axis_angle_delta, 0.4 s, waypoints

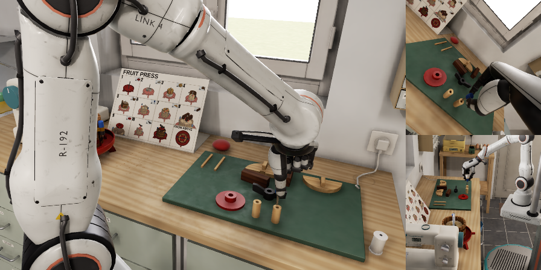R 574 -58 133, 10 -4 -99, 86 50 7, 3, tips 21 47 176, 23 80 178, 9 64 90, -14 60 80, -31 59 73. Base. Camera -46 -375 582, 65 63 -42, 71 -71 3

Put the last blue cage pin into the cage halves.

position: -3.3 6.9 4.2; rotation: 0.10 0.99 0.07 0.3; gripper: 0.1; thumb: 0.1 1.3 -0.4; index: 0.2 -1.2 -0.5; middle: 0.0 -0.1 0.0; ring: 0.0 0.0 0.0; little: 0.1 -0.1 0.1
base: 0.0 0.0 0.0
